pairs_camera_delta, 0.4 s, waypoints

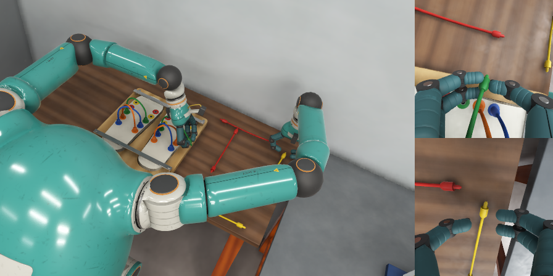R 266 53 1251, -15 65 75, 94 32 -9, 32, tips 0 -25 129, 12 24 130, -12 24 131. L -57 15 1179, 22 80 56, -25 60 -76, 5, tips 0 14 129, 12 -9 131, -12 -7 130. Base. Camera 1752, 15 -63 -76

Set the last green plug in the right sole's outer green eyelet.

R: grip=+1 thumb thumb_x=+0 thumb_y=+0 thumb_z=+0 index index_x=+0 index_y=+0 index_z=+0 middle middle_x=+0 middle_y=+0 middle_z=+0 | L: position x=+1 y=-14 z=+2 rotation rx=+1.0 ry=-8.9 rz=-0.9 grip=-5 thumb thumb_x=+0 thumb_y=-5 thumb_z=-3 index index_x=+0 index_y=+5 index_z=-3 middle middle_x=+0 middle_y=+3 middle_z=+0 | base forward=+0 left=+0 turn_left=+0.0
